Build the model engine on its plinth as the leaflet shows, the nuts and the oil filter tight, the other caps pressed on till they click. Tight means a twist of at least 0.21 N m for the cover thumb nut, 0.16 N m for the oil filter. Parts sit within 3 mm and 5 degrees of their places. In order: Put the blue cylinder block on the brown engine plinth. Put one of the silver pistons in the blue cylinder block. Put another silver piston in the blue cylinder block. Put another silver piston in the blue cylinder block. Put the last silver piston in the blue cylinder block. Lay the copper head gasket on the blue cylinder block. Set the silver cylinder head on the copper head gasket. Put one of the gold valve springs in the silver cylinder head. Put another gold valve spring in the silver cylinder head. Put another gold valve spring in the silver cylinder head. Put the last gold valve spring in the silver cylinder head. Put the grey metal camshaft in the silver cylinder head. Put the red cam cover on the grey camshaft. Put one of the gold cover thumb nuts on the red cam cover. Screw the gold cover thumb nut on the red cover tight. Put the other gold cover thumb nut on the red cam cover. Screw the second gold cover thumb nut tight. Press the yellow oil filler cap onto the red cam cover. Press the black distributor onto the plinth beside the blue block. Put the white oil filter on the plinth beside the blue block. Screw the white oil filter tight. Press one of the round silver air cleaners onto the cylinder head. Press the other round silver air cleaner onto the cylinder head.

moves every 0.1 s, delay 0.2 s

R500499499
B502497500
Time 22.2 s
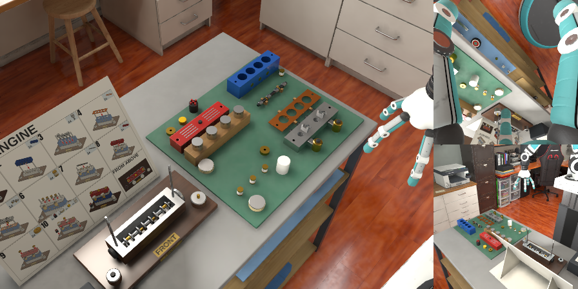C551 R602669391500600500424500435158t500410647i585472647m553573647r447573647l415472647e588534320

B506488500
B511477500
B517465500
B521456501
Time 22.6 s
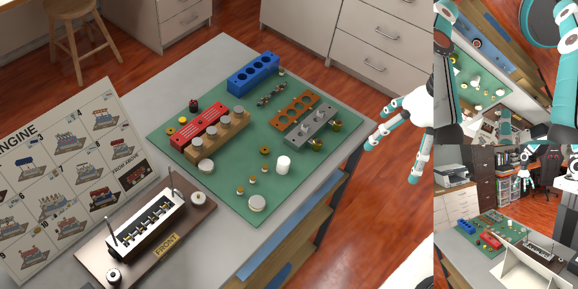C551 R604668397500600500424501435158t500410647i585472647m553573647r447573647l415472647e590534325

R501501503 B525449501
B527445501
B528443500
B527444500
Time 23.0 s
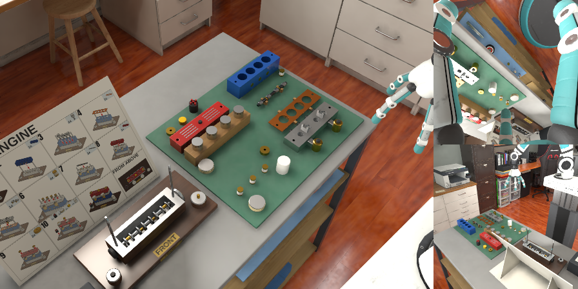C551 R613669418500600500424500435158t500410647i585472647m553573647r447573647l415472647e599534347

B526447501
B523453501
B519461500
B514471500
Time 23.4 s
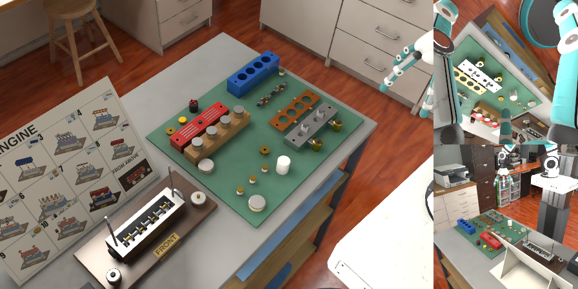C551 R624669444500600500424500435158t500410647i585472647m553573647r447573647l415472647e609534370

B509482500
hold
hold
B500500500
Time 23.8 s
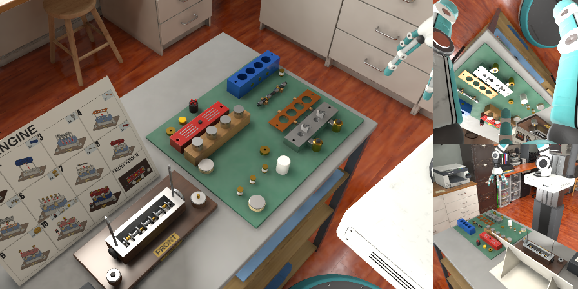C551 R627669450500600500424500435158t500410647i585472647m553573647r447573647l415472647e613534379

R501502500
R502509502e500509501
R501516501e500517499
R500521499e500522500
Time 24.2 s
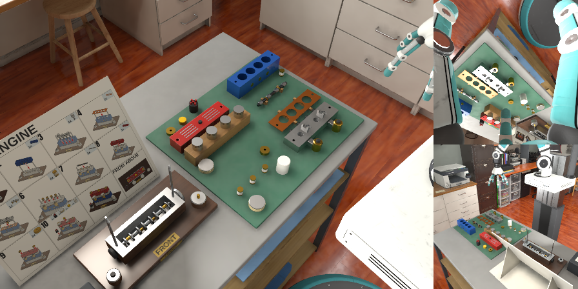C551 R627672450500600500424500435158t500410647i585472647m553573647r447573647l415472647e613535380

R499525499e501522503
R500524499e500522503
R500521499e500521501
R500519499e500520499
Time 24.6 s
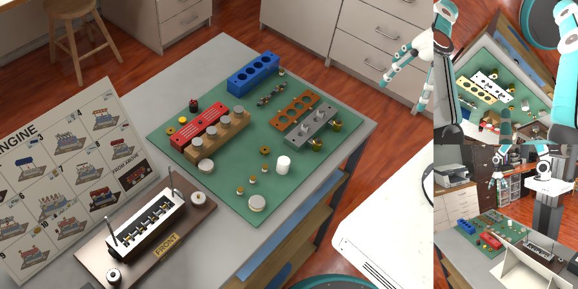C551 R627681450500600500424500435158t500410647i585472647m553573647r447573647l415472647e613545381

R500519499e500520500
R500519500e500520500
R500519500e500520500
R500517500e500520498
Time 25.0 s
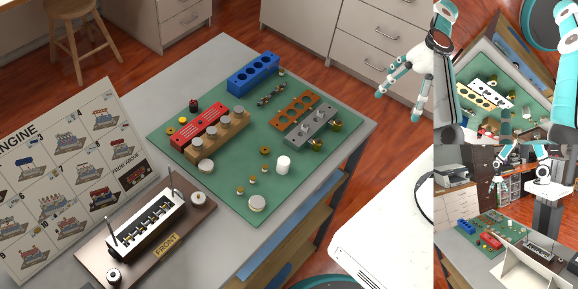C551 R627690450500600500424500435158t500410647i585472647m553573647r447573647l415472647e613554381

R501512499e499518495
hold
R500500499
hold
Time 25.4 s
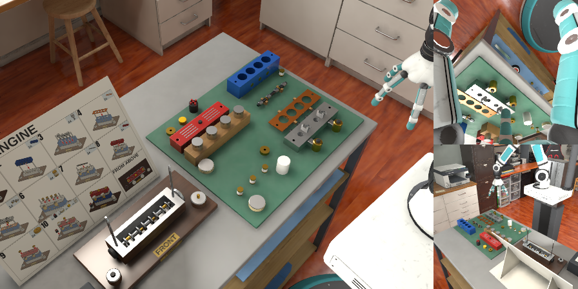C551 R627695450500600500424500435158t500410647i585472647m553573647r447573647l415472647e613561379

hold
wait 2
Ri505498498l495498498
Ri514496493l486496493
Ri518494490l482494490
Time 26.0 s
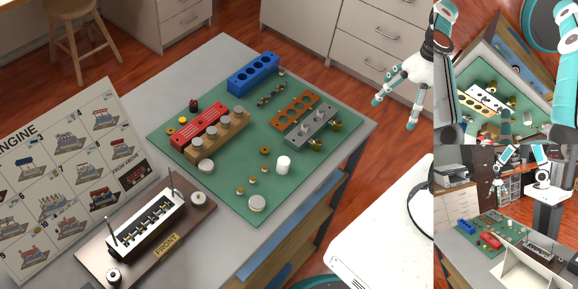C551 R627695450500600500424500435158t500410647i587472646m553573647r447573647l413472646e613560379

Ri520494486l480494486
Ri515495488l485495488
hold
hold
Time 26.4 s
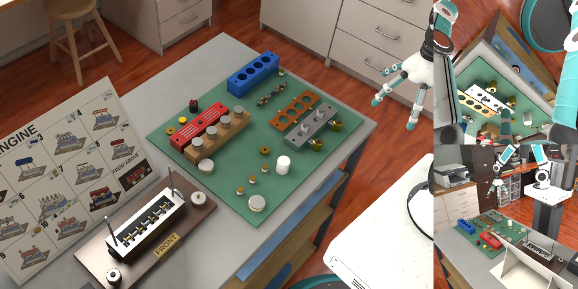C551 R627695450500600500424500435158t500410647i608465633m553573647r447573647l392465633e613560379

hold
R498496501500501500500t500502500m499498500r501498500
R494492503500503500500t500505500m497496500r503496500
R488491507500505500500t500508500m495493500r505493500
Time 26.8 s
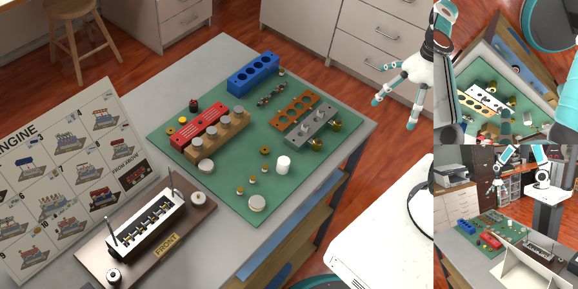C551 R626695450500600500424500435158t500411647i612463629m552572647r448572647l388463629e613560379

R483492511500507500500t500510500m494492500r506492500
R478494515500510500500t500510500m494492500r506492500
R473495518500513500500t500508500m494492500r506492500
R469495520500514500500t500506500m494492500r506492500
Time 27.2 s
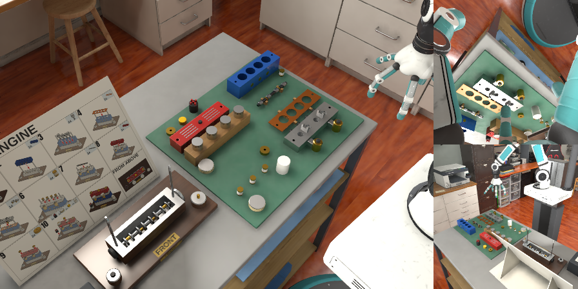C551 R619691455500600500417500444138t500423647i612463629m545562647r455562647l388463629e611560380

R467496521500515501500t500505500m494491500r506491500
R466497522500515501500t500506500m494491500r506491500
R466498522500515500500t500507500m494491500r506491500
R467499521501515500500t500508500m493491500r507491500
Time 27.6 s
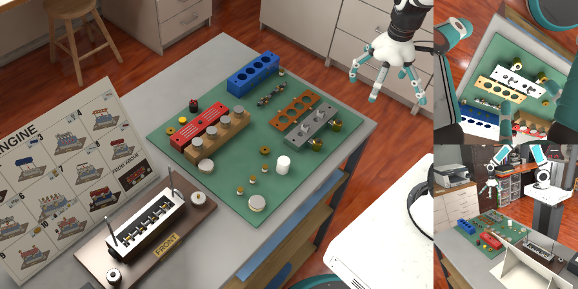C551 R605690464500600499407500464116t500431647i612463629m538552647r462552647l388463629e607563386

R467500521501515501500t500508500m493491500r507491500
R467500521500515501500t500508500m493491500r507491500
R467500522500515501500t500508500m493491500r507491500
R466501522501515501500t500508500m497496500r503496500
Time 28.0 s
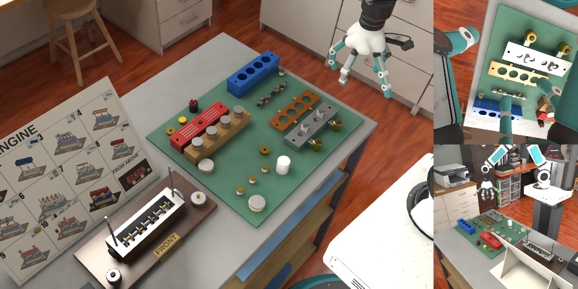C551 R590690474500600500401500486091t500441647i612463629m530541647r470541647l388463629e602566393

R466501521501515500500t500509500m497496500r503496500
R467502521500516500500t500510500
R467502521500516501500t500506500
R467503521501515501500t500502499m499499499r501499499
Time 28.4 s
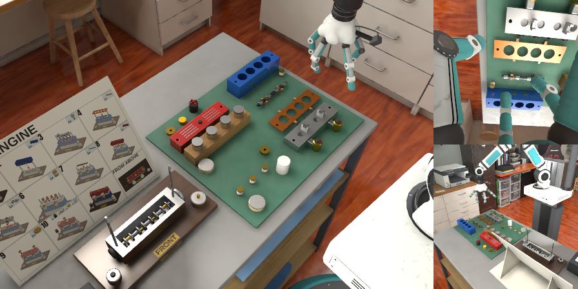C551 R574691485501600499401501513073t500454647i612463629m525535647r475535647l388463629e596572401

R467503521501515500500t500503500
R467504521500515500500
R467505521500515501500t500502500
R468506521501515501500
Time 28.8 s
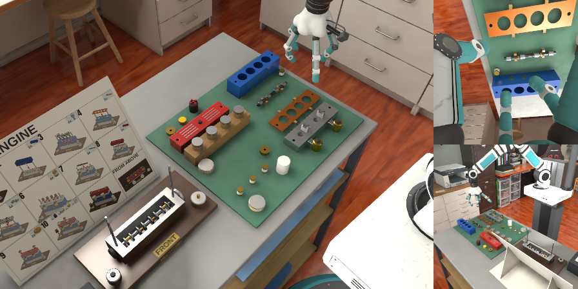C551 R561692493501600500405501532069t500457647i612463629m525534646r475534646l388463629e589580409

R468507521501515501500
R468508521500514500500
R469510521500514500500
R471512519501513501500
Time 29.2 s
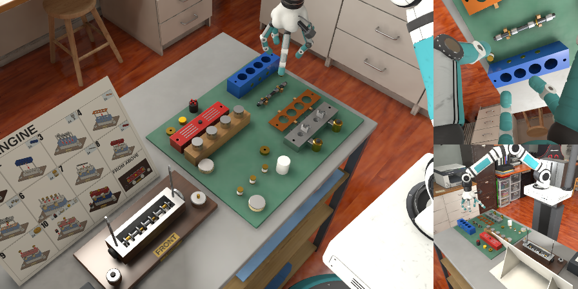C551 R544696504501600499416501555069t500457647i612463629m525534646r475534646l388463629e581591417

R475512516501511501500
R482512512501508500500
R487513508501505500500
R492512504500504501500
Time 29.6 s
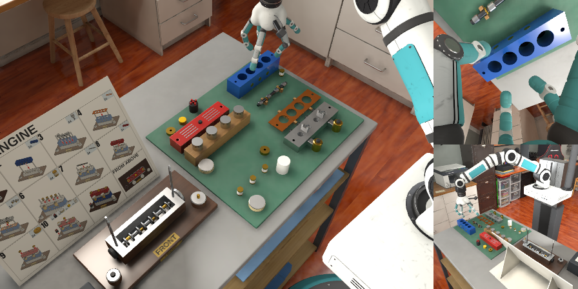C551 R534702511501600500426501567069t500457647i612463629m525534646r475534646l388463629e575603423

R497509502500503501500
hold
R501500499
R501499499
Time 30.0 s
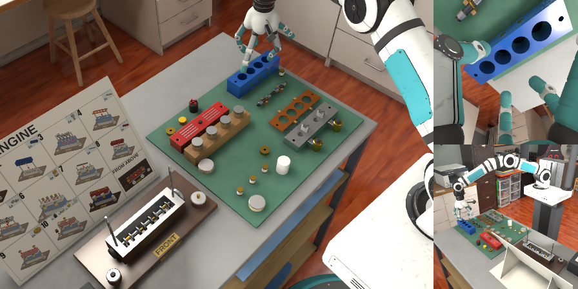C551 R533706512500600500428500569069t500457647i612463629m525534646r475534646l388463629e574607425

hold
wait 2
R501498499
R502498498
hold
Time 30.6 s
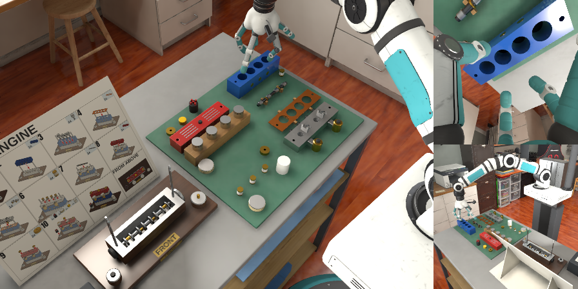C551 R533705512500600500428500569069t500457647i612463629m525534646r475534646l388463629e574607425

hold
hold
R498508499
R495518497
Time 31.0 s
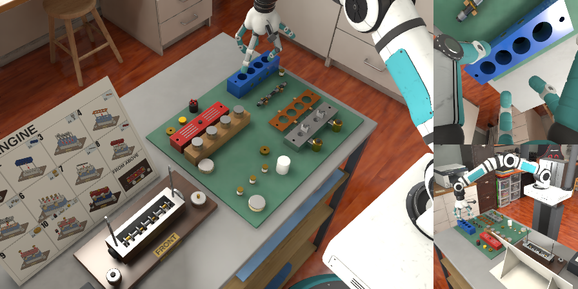C551 R533705511500600500428500569069t500457647i612463629m525534646r475534646l388463629e574607425

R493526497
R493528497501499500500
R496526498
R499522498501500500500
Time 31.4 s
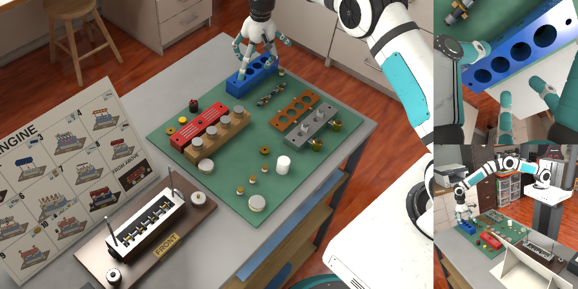C551 R530716511500600500427500569069t500457647i612463629m525534646r475534646l388463629e572612426

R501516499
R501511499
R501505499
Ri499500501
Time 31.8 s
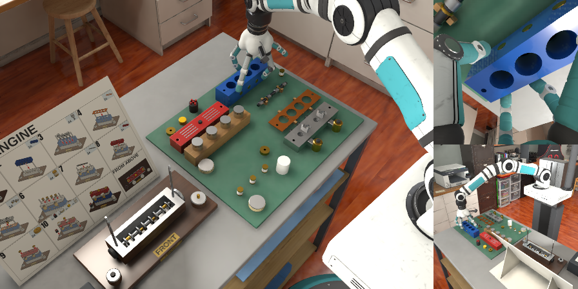C551 R530724511500600501427500569069t500457647i613463629m525534646r475534646l388463629e571616427

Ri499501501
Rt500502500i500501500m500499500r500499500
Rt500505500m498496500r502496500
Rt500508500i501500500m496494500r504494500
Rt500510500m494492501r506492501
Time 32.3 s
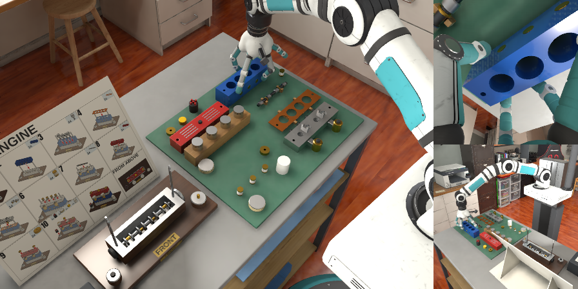C551 R530724510500600501427500569063t500461647i612463629m524532646r476532646l388463629e571617428

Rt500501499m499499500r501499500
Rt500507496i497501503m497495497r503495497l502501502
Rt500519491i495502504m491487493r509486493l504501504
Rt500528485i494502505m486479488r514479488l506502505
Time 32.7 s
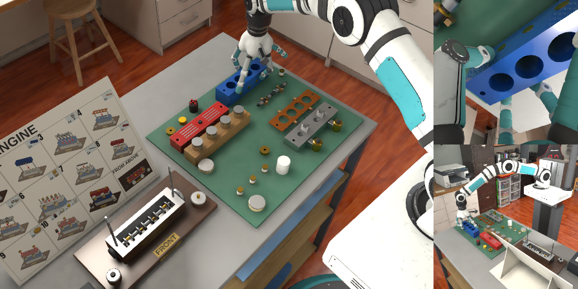C551 R530724510500600501427500569056t500465646i613463629m521530646r479530646l388464629e571617428

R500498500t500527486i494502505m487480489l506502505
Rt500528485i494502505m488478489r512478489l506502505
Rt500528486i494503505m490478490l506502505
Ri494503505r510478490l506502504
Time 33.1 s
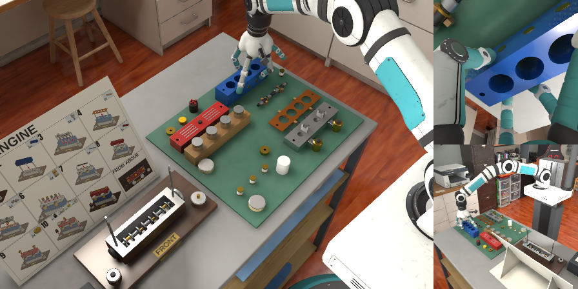C551 R530724511500600501427500569051t500467645i606465635m517529645r482528645l395466636e571617428

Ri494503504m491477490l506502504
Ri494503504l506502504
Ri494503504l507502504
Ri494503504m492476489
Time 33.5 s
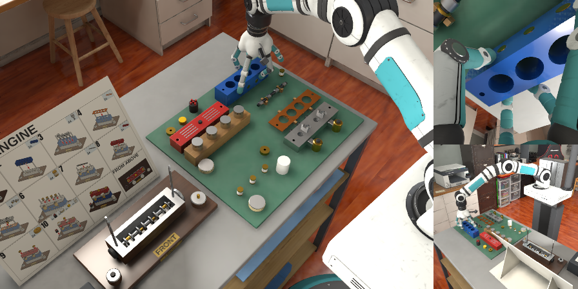C551 R530724511500600501427500569051t500467645i602466637m517529645r482528645l402468641e571617428

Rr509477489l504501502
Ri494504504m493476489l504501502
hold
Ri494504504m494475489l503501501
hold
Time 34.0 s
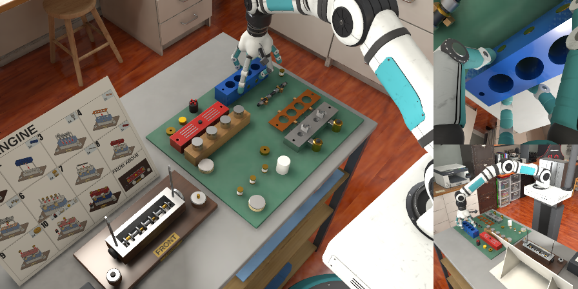C551 R530724511500600501427500569051t500467645i598466639m517529645r481528645l409470645e571617428

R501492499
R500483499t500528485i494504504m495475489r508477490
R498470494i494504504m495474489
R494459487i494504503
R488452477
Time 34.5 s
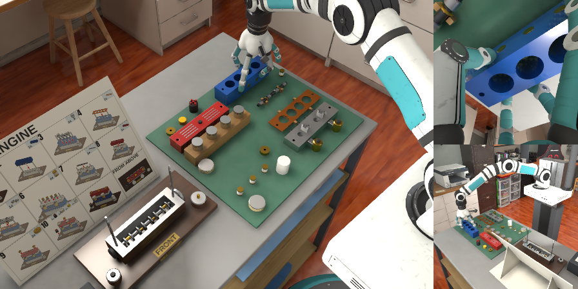C551 R530720510500600501427500569051t500467645i594467642m517529645r481528645l411471645e571612426

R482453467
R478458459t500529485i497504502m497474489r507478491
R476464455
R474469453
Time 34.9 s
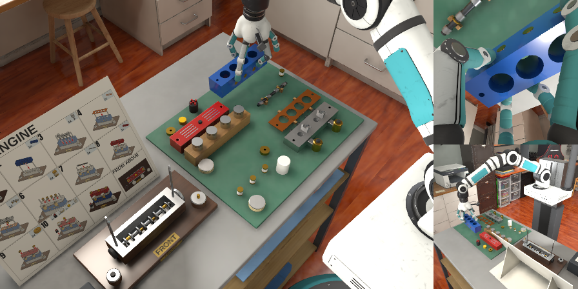C551 R523701499500600502427499569051t500467645i592467643m517529646r481527645l411471645e570595415

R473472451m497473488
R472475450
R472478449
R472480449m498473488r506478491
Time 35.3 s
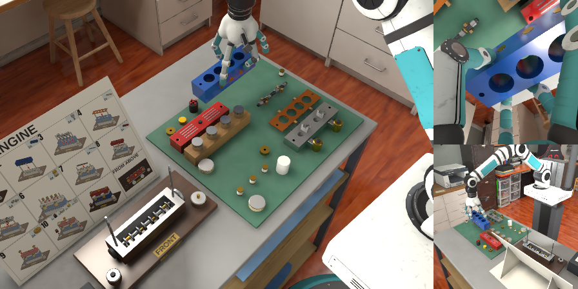C551 R512689479500600502427499569051t500467645i592467643m517529646r481527645l411471645e568583402

R472481449
R472483448
R471485448m499472488r505478491
R471486448
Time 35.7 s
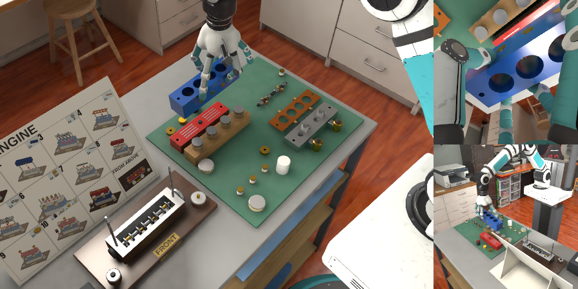C551 R497681454501600502427499569051t500467645i592467643m518529646r481527645l411471645e566576390

R472487448
R472488448t500528485m500472488r505479492
R471489447
R471490447
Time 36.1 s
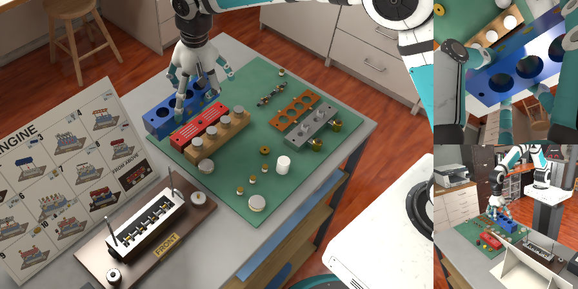C551 R486676434501600502427499569051t500467645i592467643m518529646r480527645l411471645e563573380

R471491447
R471493447t500529485m501471488r504479492
R471495447
R473497450
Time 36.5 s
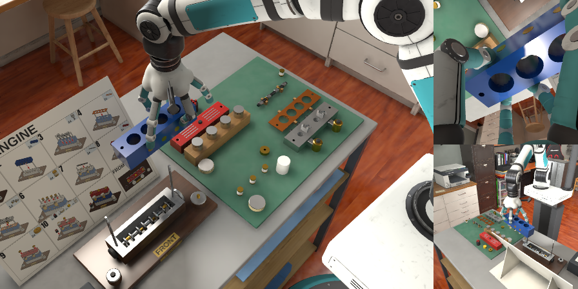C551 R470673408501600502427499569051t500466645i592467643m518528646r481527645l411471645e559573372

R476499455
R482503464m502471487r503479492
R488506477499501501500
R494505488
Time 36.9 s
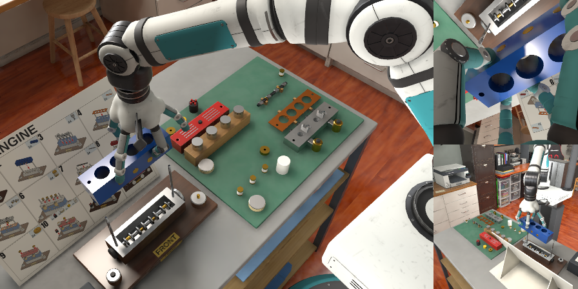C551 R460674390501600502427499569051t500466645i592467643m518528646r481527645l411471645e553576365

hold
Rm503471488r502479493
hold
R502497500499500501500
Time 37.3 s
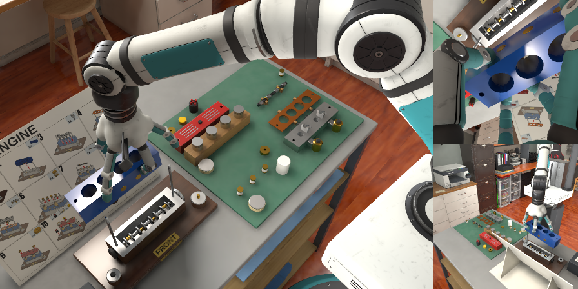C551 R457676385501600501428500570051t500466645i592467643m518528646r480527645l411471645e551577364

R504499496498499502500
R508501489496496503500t499528485m504470487
R511502484496494504500
R511502484496494504500
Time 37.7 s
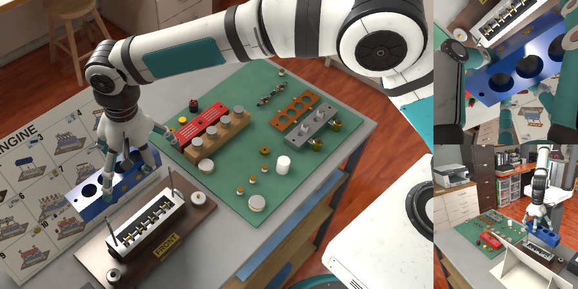C551 R459677383499600499426500568051t500466645i592467643m518528646r480527645l411471645e553576364

R508500488496496504500
R504499495498498502500m504470487r501480493
hold
hold
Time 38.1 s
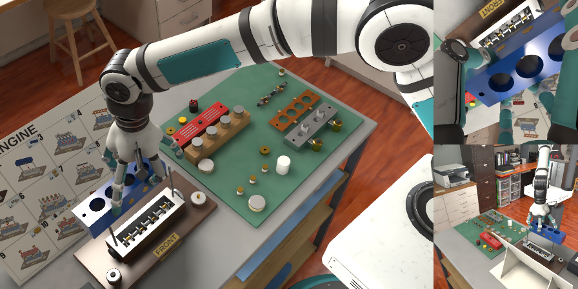C551 R461678378495600495422499563051t500466645i592467643m519528646r480527645l411471645e556573363

R502497500
R502498500499501501500
R502500500499502501500
R502502500500502500500
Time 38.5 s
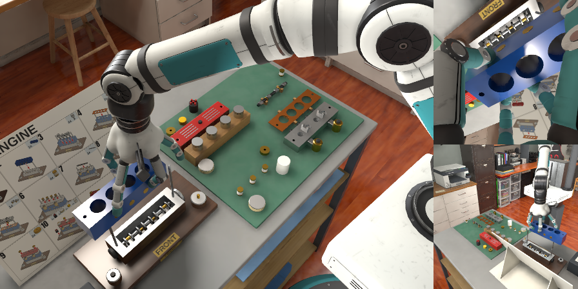C551 R461678378495600495422499563051t500466645i592467643m519528646r480527645l411471645e556573363

R502502500
R502502499
R502502500
R502502500
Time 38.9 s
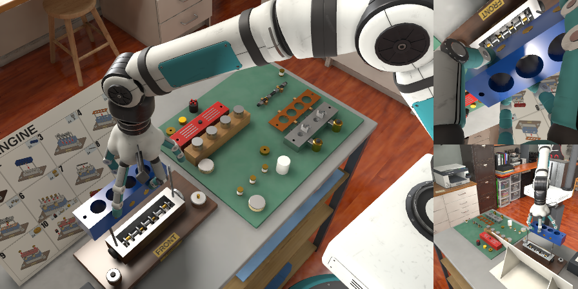C551 R461680378495600495424499565051t500466645i592467643m519528646r480527645l411471645e556574363

R502502500m505470487r500479493
R502501500
hold
R501498500
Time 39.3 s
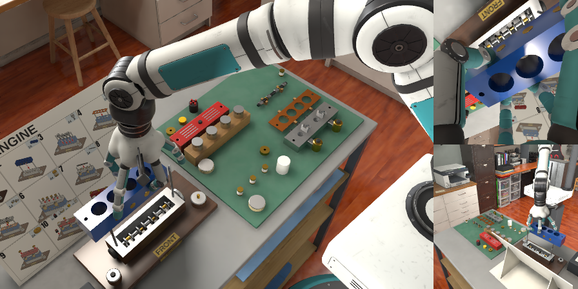C551 R462682378495600495424499565051t500466645i592467643m519528646r480527645l411471645e555574363

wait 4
R503498500
hold
hold
hold
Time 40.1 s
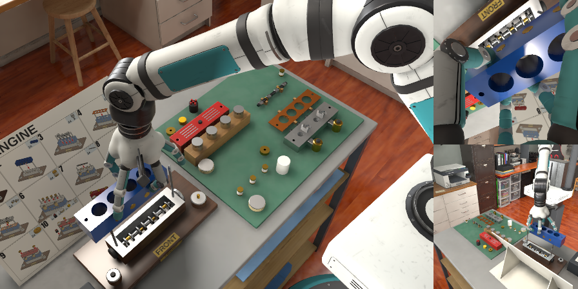C551 R462682378495600495424499565051t500466645i592467643m519528646r480527645l411471645e555574363

R501505500
R501514500
R502521500
R502522500
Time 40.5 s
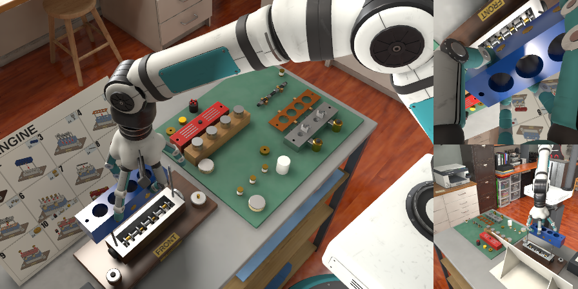C551 R462685378495600495424499565051t500466645i592467643m519528646r480527645l411471645e554575363

R502522500
R502522500499500501500
R502522500496500504500r499479493
R502521500494500506500
